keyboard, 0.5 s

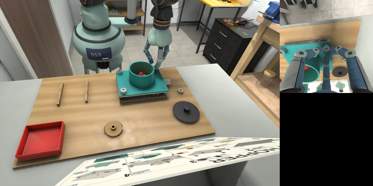R 88 373 560, 1 100 -1, 91 -1 -41, 24, tips 0 -20 146, 17 10 146, -17 10 146. Base. Camera 470, 3 71 71, 100 -5 0

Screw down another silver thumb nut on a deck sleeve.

> r4 w1 q62 x16 thumb 0 6 0 index -6 -3 0 middle 6 -4 0
